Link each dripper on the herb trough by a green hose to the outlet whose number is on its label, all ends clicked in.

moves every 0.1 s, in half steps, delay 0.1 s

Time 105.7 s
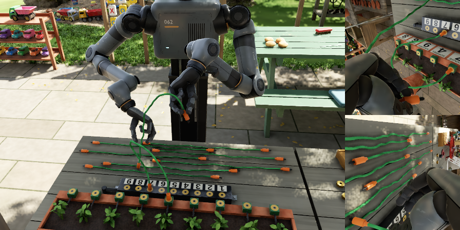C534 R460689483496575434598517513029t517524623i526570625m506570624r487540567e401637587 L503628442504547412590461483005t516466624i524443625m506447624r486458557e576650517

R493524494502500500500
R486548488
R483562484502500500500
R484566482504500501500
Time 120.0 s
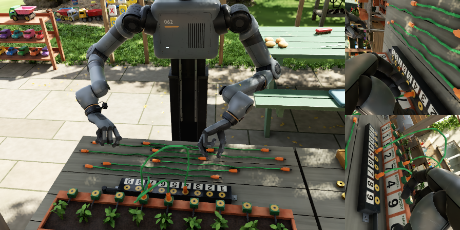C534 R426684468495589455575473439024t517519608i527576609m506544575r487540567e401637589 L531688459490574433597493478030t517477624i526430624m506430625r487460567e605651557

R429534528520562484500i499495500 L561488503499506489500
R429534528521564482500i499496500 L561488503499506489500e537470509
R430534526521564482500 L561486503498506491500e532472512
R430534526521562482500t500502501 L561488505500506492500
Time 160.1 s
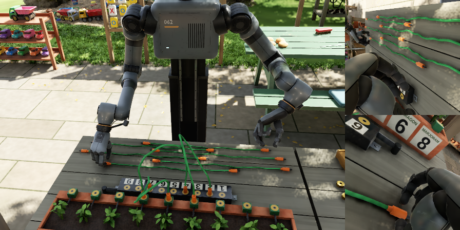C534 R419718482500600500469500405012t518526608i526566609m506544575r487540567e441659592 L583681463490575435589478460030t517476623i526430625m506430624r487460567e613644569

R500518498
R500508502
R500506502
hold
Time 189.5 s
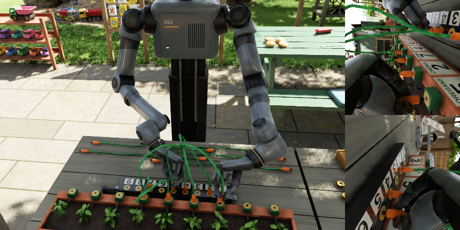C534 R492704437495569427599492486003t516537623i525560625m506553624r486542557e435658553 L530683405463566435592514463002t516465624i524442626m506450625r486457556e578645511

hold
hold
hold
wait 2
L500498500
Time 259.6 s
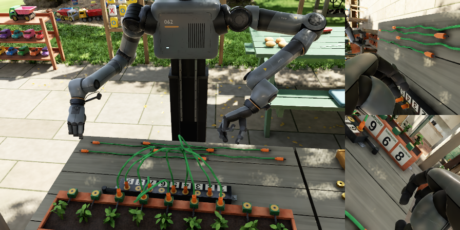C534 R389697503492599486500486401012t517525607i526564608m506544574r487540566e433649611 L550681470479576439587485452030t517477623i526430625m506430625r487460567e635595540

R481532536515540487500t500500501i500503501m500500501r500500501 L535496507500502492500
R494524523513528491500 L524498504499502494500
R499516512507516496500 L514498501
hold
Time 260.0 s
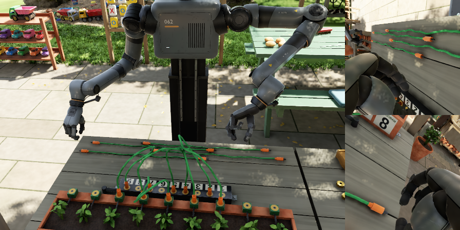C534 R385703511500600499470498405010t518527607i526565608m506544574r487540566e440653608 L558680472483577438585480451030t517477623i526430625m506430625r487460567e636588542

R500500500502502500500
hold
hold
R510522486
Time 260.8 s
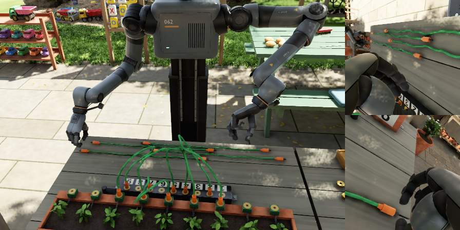C534 R388712507500600500467500406011t517527608i526566609m506544575r487540567e441655604 L559680472483577438585480451030t517477623i526430625m506430625r487460567e636587542

R506540491e508508485
R503528497e504506491
R502518499500502500500e503502497
R500510500e502500499
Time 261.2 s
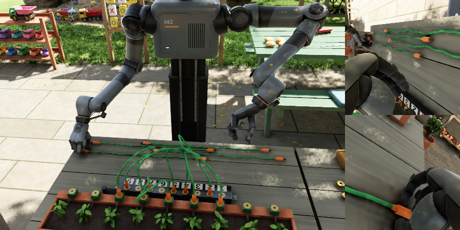C534 R390720504500600500466500406011t517527608i526566609m506544575r487540567e442656601 L559680472483577438585480451030t517477623i526430625m506430625r487460567e636587542

R500506502500500500500
Ri500501501
Rt500502501i500498501
Rt500504501i500496501
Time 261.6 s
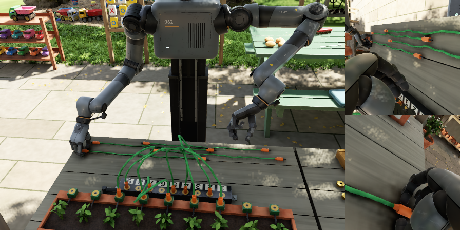C534 R390721504500600500466500406011t517527607i526566608m506544575r487540567e442656601 L559680472483577438585480451030t517477623i526430625m506430625r487460567e636587542

hold
Rt500503500i500495500
Rt500502500i500495500 L498500500
Ri500495500
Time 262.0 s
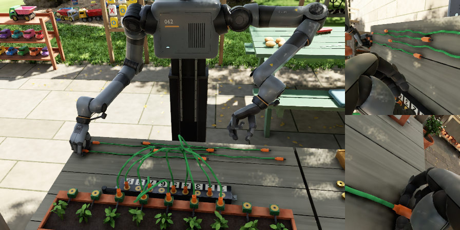C534 R390721504500600500466500406005t518531607i525561609m506544575r487540567e442656601 L559680472483577438585480451030t517477623i526430625m506430625r487460567e636587542

Rt500502501i500496501
Rt500499500i500499500
Rt501506497i500494496m500500498r500500498
Rt501511495i499489493m500500497r500500497
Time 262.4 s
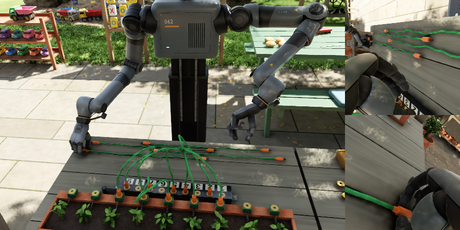C534 R390721504500600500466500406003t518531607i525558609m506544575r487540567e442656601 L559680472483577438585480451030t517477623i526430625m506430625r487460567e636587542

Rt502513494i499488493m500500497
Rt502514495i499488494m500500497r500500497
Rm500500497r500500497
Ri499488494m500500497
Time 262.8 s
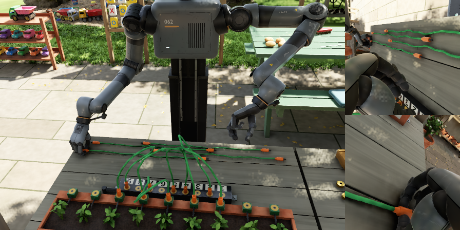C534 R390721504500600500466500406000t516534606i525556607m506544571r487540563e442656601 L559680472483577438585480451030t517477623i526430625m506430625r487460567e636587542

Rm500500497r500500497
hold
Rm500500497r500501497
R500500500
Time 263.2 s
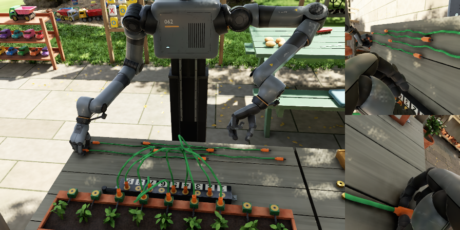C534 R390721504500600500466500406000t516534606i525556607m506544567r487540559e442656601 L559680472483577438585480451030t517477623i526430625m506430625r487460567e636587542

R500486500m500500497r500501498
R502466499
R511448488498498500500
R525438475497496497500t505513494m500501499r500501499
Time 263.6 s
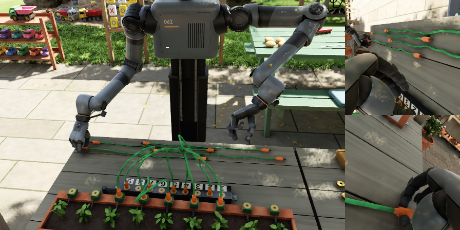C534 R390717503500600500466500406000t515534606i525556608m506544564r487542557e442656602 L558680472483577438585480451030t517477623i526430625m506430625r487460567e636587542

R539430458495496495500
R550426446493494494500
R557424438491492494500
R559422434492492492500
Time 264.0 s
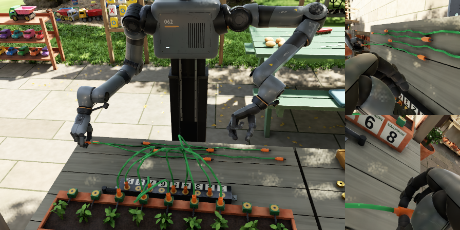C534 R399701494503600496470497405000t516534606i525556608m506545563r486542556e442657600 L559680472483577438585480451030t517477623i526430625m506430625r487460567e636587542

R562420433492492492500
R562420433490492491500e470506462
R562422433490492491500e465504458
R562422433492492492500
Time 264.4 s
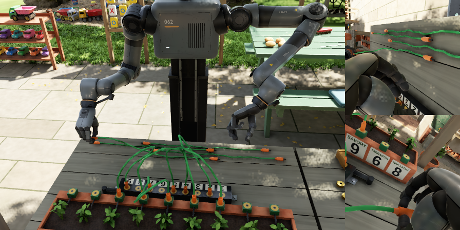C534 R413684479510599489475492404000t516534606i525556608m506545563r486542556e439659592 L559680472483577438585480451030t517477623i526430625m506430625r487460567e636587542

R562420433492492492500 L500500500
R563420437490492491500
R565416446490492491500
R565414454490492491500
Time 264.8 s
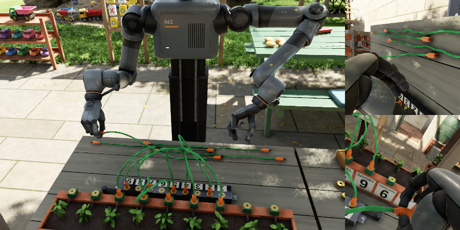C534 R426667465516597484480487403000t516534606i525556608m506545563r486542556e435660579 L559680472483577438585480451030t517477623i526430625m506430625r487460567e636587542

R568410465490492491500 L495500503
R570408474492492492500 L491502504
R571406478492492492500 L482504506
R571406478492492492500 L475508508
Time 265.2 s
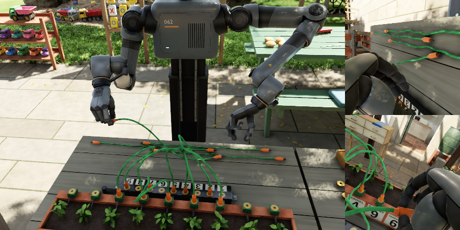C534 R441648458523595478485482403000t516534606i525556608m506545563r486542556e436661565 L557680472483577438585480451030t517477623i526430625m506430625r487460567e636588542

R571406478490492491500 L466512512
R571406480490492491500 L459514515
R569408480492492492500 L454514518
R565412479492492492500e500472424 L454514518
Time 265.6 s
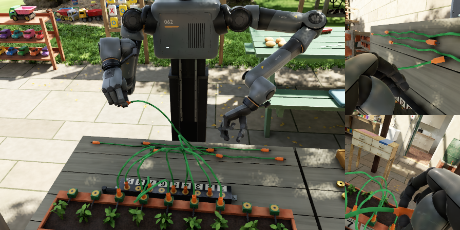C534 R457627454530592473489476404000t516534606i525556608m506545563r486542556e437658550 L550683475483577438585480451030t517477623i526430625m506430625r487460567e635595541

R557422479490492491500e489470437 L455514516500498500500
R548434479490494491500e494472447 L455514516
R536448480492494492500 L457512516
R529460482494494492500 L462510513
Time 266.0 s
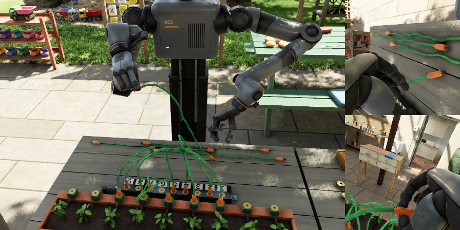C534 R469612449536588469492470405000t516534606i525556608m506545563r486542556e437652535 L540685478483577438585480452030t517477623i526430625m506430625r487460567e634607542

R519472488495494495500 L473508510
R512482493495496497500 L484506506
R505492497 L491502504
hold
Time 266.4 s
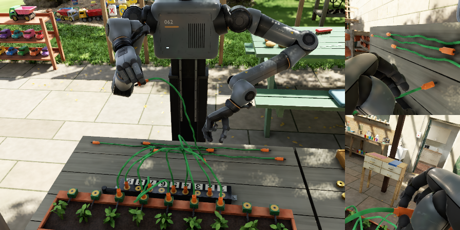C534 R473606446540586468495467406000t516534606i525556608m506545563r486542556e439649530 L535687480483577438585480452030t517477623i526430625m506430625r487460567e632615542

R500500500
hold
hold
hold
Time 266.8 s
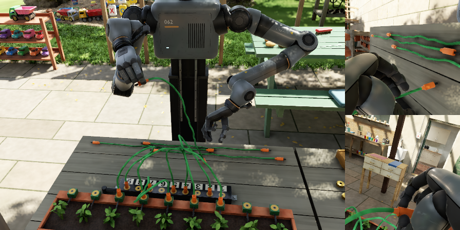C534 R473606446540586467495467406000t516534606i525556608m506545563r486542556e439649530 L534687480483577438585480452030t517477623i526430625m506430625r487460567e631615542

hold
Rt506513494 L500500500
hold
hold
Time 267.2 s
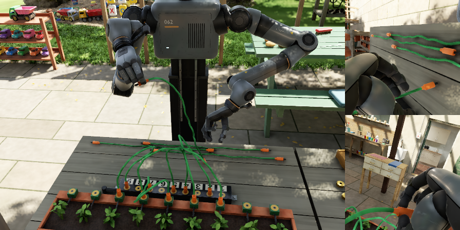C534 R473606446540586467495467406000t516534607i525556608m506545563r486542556e439649530 L534687480483577438585480452030t517477623i526430625m506430625r487460567e631615542

hold
L484516508504500499500
L467534517509500498500
L461544517511500497500
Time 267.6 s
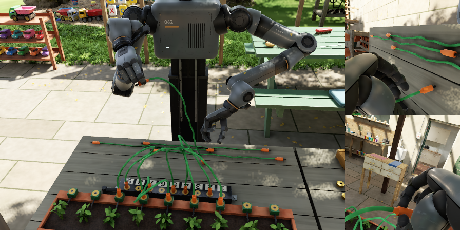C534 R473606446540586467495467406001t517533607i525556608m506545563r486542556e439649530 L532690481484578440585481451030t517477623i526430625m506430625r487460567e631617542

L467548510513500497500
L473550500513498497500
L480550489511498497500
L488544483509500498500
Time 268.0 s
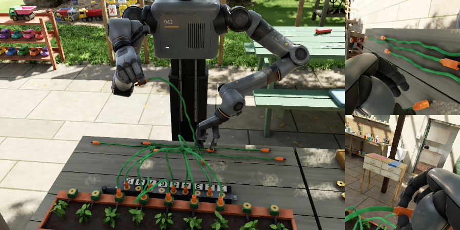C534 R473606446540586467495467406001t517533607i525556608m506545563r486542556e439649530 L526700483486584447585483450030t517477623i526430625m506430625r487460567e624628538

L493536480506500499500
L496524484
L496514491
hold
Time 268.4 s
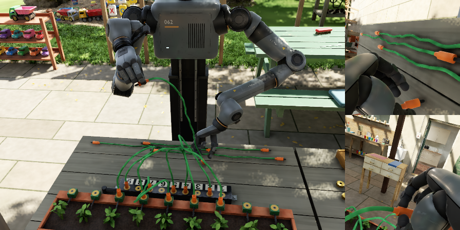C534 R473606446540586467495467406001t517533607i525556608m506545563r486542556e439649530 L524707479487586450585484450030t517477623i526430625m506430625r487460567e620632534

hold
hold
L496506491500500502500
L494512484499498504500t500497500i500503500m500503500
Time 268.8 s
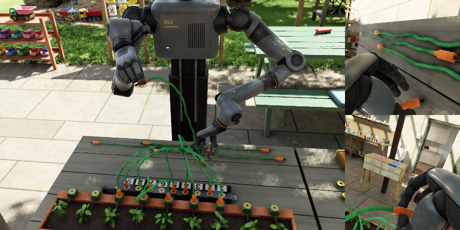C534 R473606446540586467495467406001t517533607i525556608m506545563r486542556e439649530 L524708479486586450585484450030t517477623i526430625m506430625r487460567e619632534

L493514486499498506500t500495500i500505500m500505500
L495512488i500505500m500505500
Lt500496500i499505500m500505500
L499502498500500502500t500497500i499505500m500505500
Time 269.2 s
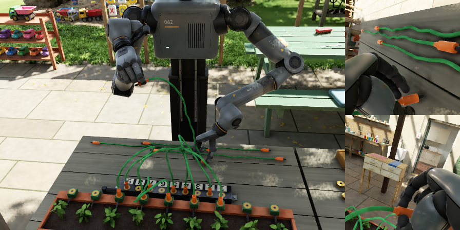C534 R473606446540586467495467406001t517533607i525556608m506545563r486542556e439649530 L522710475484585449586486451021t517472623i525435625m506435625r487460567e617634533

Lt500497500i499505500m500505500
Lt500496500i499506500m500506500
Lt500496500i499506500m500506500
Lt500496500i499506500m500506500
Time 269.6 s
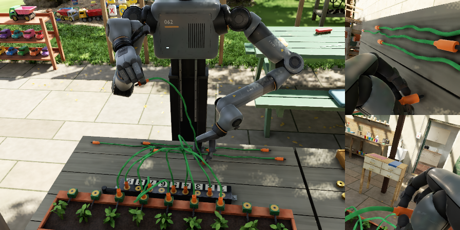C534 R473606446540586467495467406001t517533607i525556608m506545563r486542556e439649530 L522710475484585449586487451011t517469624i525441625m506441625r487460567e617634532

Lt500501500i500501499m500506500
Lt501495499i500505499m500502499
Lt502484495i499509496m500505496r500500498
Lt502479493i499511496m500506496r500500497
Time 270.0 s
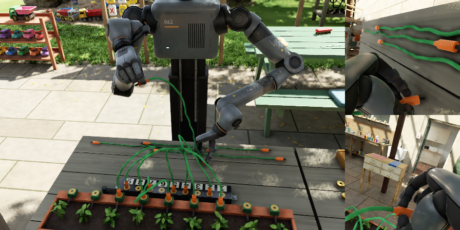C534 R473606446540586467495467406001t517533607i525556608m506545563r486542556e439649530 L522710475484585449586487451008t517469624i524443625m506446625r487460567e617634533

Li499512496m500508496r500500497
Lr500500497
Lr500500497
Lr500500497
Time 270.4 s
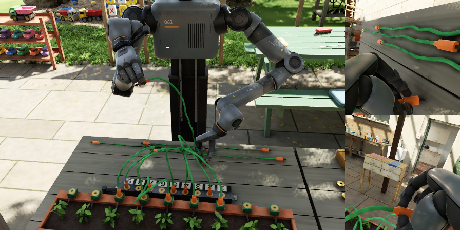C534 R473606446540586467495467406001t517533607i525556608m506545563r486542556e439649530 L522710475484585449586487451005t516467623i524444625m506447624r487460563e617634533

hold
Lt503481494r500500497
hold
hold
Li499512495r500499498
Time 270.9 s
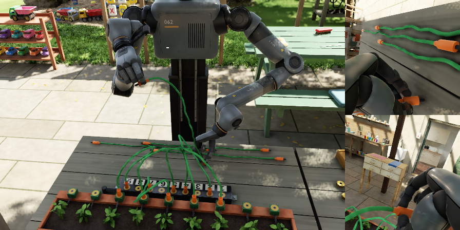C534 R473606446540586467495467406001t517533607i525556608m506545563r486542556e439649530 L522710475484585449586487451005t516467623i524444625m506447624r487460559e617634533

hold
hold
R473532510503500497500 L500480500494498499500m500508496r500499499
R443566521506500493500 L499458498488496499500
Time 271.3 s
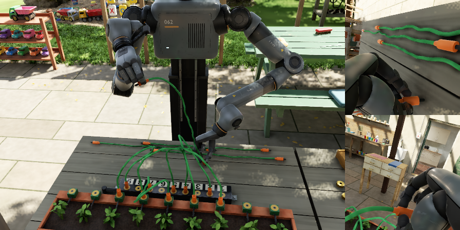C534 R473607446540586467495467406001t517533607i525556608m506545563r486542556e439649530 L522710475484584449586487451005t516467623i524444625m506447624r487459557e617634533

R425584529508500492500 L497436489486494499500
R422588532508500492500 L493422478484494498500
R420594532508502492500 L493408461484494498500e505492497
R421596530508502492500 L494400451484494498500
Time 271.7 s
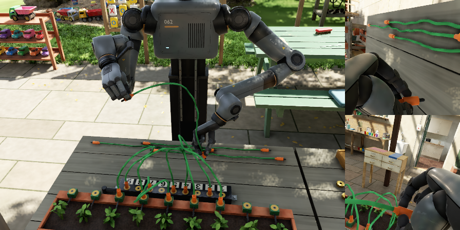C534 R457625453545585472493473404001t517533607i525556608m506545563r486542556e437657546 L522695472487579439588481456005t516467623i524444625m506447624r486458556e620632535

R423594528508500494500 L488394448484494498500
R422594530508500494500 L482394448484494498500r500499500
R420594532508500492500 L465400456486494499500
R422594530508500492500 L447404462484494498500
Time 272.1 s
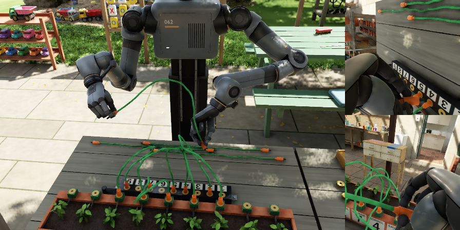C534 R440645459550583477491478403001t517533607i525556608m506545563r486542556e436661564 L519673460491571430589475462005t516467624i524444625m506447624r486457556e619629530

R439598528508502492500 L427410470484494496500
R458602527508502492500e493496554 L416418475484492498500
R483608527508500492500e499496553 L409420478484492498500
R503614528508500494500e516500545 L406418481484494498500t503478492i499513495m500509496
